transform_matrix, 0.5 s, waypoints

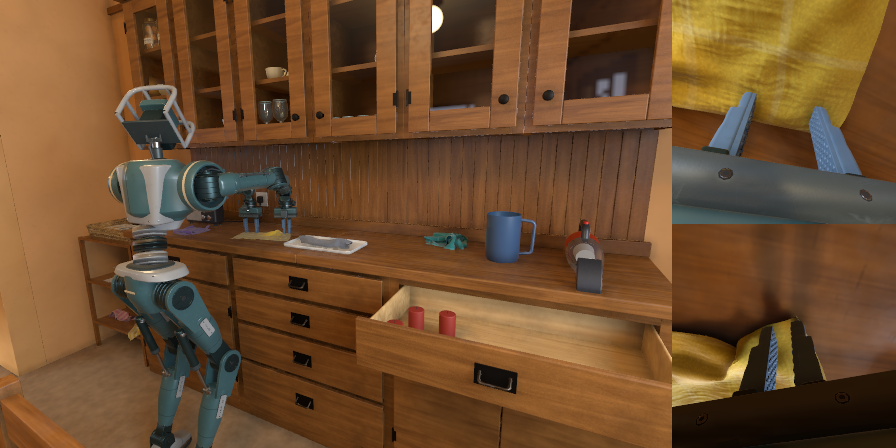R 607 -133 204, 0 0 -100, 40 -91 0, 14. L 550 52 204, 0 0 -100, -21 98 0, 50. Base. Camera -845 -1265 599, 85 49 -20, 50 -87 -3
right matrix: 0.915 0.404 0.000 0.607 0.404 -0.915 0.003 -0.133 0.002 -0.003 -1.000 0.204; gripper: 0.014
left matrix: -0.977 -0.213 0.002 0.550 -0.213 0.977 -0.001 0.052 -0.002 -0.001 -1.000 0.204; gripper: 0.050
base: 0.000 0.000 0.000

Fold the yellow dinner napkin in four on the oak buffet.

right matrix: 0.915 0.404 0.001 0.607 0.404 -0.915 0.003 -0.133 0.002 -0.002 -1.000 0.198
left matrix: -0.977 -0.213 0.002 0.550 -0.213 0.977 -0.001 0.052 -0.002 -0.001 -1.000 0.198
